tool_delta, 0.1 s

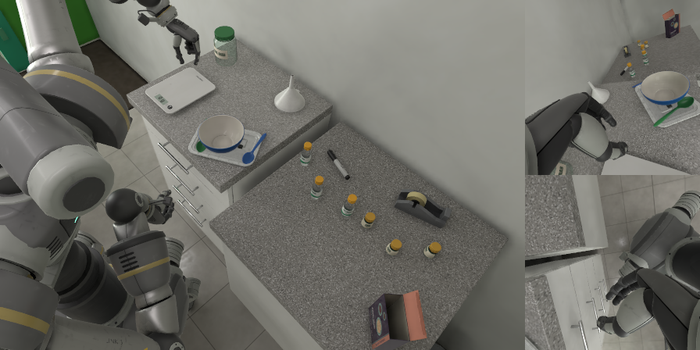R -234 806 483, 18 42 89, -1 90 -43, 26, tips 13 20 105, 18 59 106, 4 59 105, -11 59 102, -23 60 92. L -204 654 870, -2 97 -24, -100 1 10, 16, tips 12 -19 105, 13 -59 106, 6 -37 63, -8 -34 55, -18 -33 50. Camera 862, 2 82 58, 100 -2 0

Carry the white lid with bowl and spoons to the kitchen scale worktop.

done
